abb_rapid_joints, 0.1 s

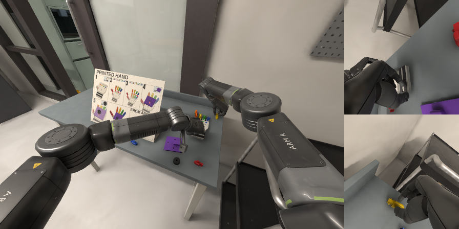R joints 102 26 -118 35 81 -98 129, 627 -453 28, 10 -6 -99, -51 -86 0, 5, tips 15 32 124, 16 61 126, 6 44 74, -10 40 66, -21 39 60. L joints 92 -4 -91 76 69 -44 -19, 508 -233 26, 48 -7 -87, 12 99 -1, 5, tips 15 -32 125, 15 -62 125, 6 -44 74, -10 -40 66, -21 -40 60. Torso joints 213. Base. Head -14 32. Camera 143 -23 471, 76 -20 -62, -24 -97 3
T_ROB_R: MoveAbsJ [102.5,26.0,-118.4,34.6,81.2,-97.5,129.0], vmax, fine, tool0;
T_ROB_R: g_MoveTo 5.3;
T_ROB_R: Set_thumb [14.6,32.1,124.5];
T_ROB_R: Set_index [15.8,61.3,125.6];
T_ROB_R: Set_middle [6.4,43.6,74.0];
T_ROB_R: Set_ring [-9.5,40.4,66.3];
T_ROB_R: Set_little [-21.1,39.4,59.9];
T_ROB_L: MoveAbsJ [92.0,-4.3,-91.5,75.9,68.8,-43.9,-19.2], vmax, fine, tool0;
T_ROB_L: g_MoveTo 5.4;
T_ROB_L: Set_thumb [14.8,-32.4,124.6];
T_ROB_L: Set_index [15.3,-62.0,125.2];
T_ROB_L: Set_middle [6.3,-43.8,74.5];
T_ROB_L: Set_ring [-9.9,-40.2,66.2];
T_ROB_L: Set_little [-21.5,-39.5,59.9];
Set_torso [212.8];
Set_base [0.0,0.0,0.0];
Set_head [-13.8,31.6];

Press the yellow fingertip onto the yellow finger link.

T_ROB_R: MoveAbsJ [102.3,26.0,-118.3,34.5,81.1,-97.3,128.9], vmax, fine, tool0;
T_ROB_R: g_MoveTo 5.2;
T_ROB_R: Set_thumb [14.7,31.9,124.5];
T_ROB_R: Set_index [15.7,61.2,125.6];
T_ROB_R: Set_middle [6.2,42.9,73.1];
T_ROB_R: Set_ring [-9.6,39.9,65.7];
T_ROB_R: Set_little [-20.9,39.4,60.0];
T_ROB_L: MoveAbsJ [91.7,-4.5,-91.8,75.6,69.1,-44.1,-19.4], vmax, fine, tool0;
T_ROB_L: g_MoveTo 6.3;
T_ROB_L: Set_thumb [15.6,-32.5,125.0];
T_ROB_L: Set_index [14.5,-63.9,126.2];
T_ROB_L: Set_middle [6.2,-43.3,74.0];
T_ROB_L: Set_ring [-9.9,-40.3,66.2];
T_ROB_L: Set_little [-21.2,-39.5,60.0];
Set_base [-0.2,0.0,0.0];
